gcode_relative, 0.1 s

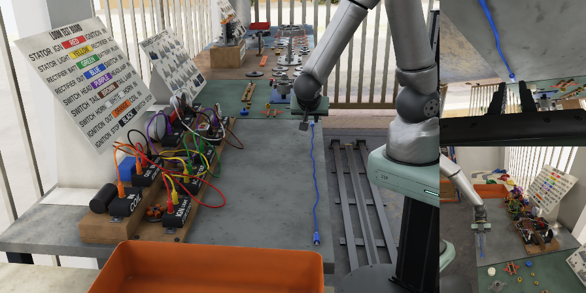R 150 -286 44, -62 -41 -67, 55 -84 0, 20. Base. Camera 1241 560 527, -59 -71 -39, -75 65 -5

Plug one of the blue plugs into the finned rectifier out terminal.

G91 G1 X-7.4 Y-5.2 Z-4.5
